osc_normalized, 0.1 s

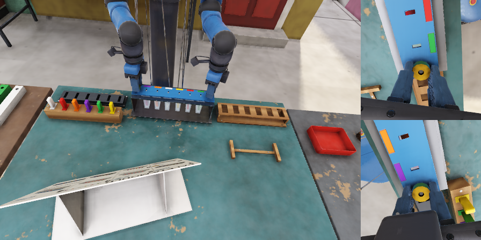R 460 -64 130, 0 0 -100, 99 -13 0, 28. L 470 241 132, 0 1 -100, -93 38 0, 26. Base. Camera 1072 85 692, -62 5 -78, -3 100 8

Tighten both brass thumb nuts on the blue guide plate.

[0.000, 0.000, 0.000, -0.001, 0.000, -0.309, 0.72, 0.000, 0.000, 0.000, 0.002, 0.000, -0.301, 0.72, 0.000, 0.000, 0.000]
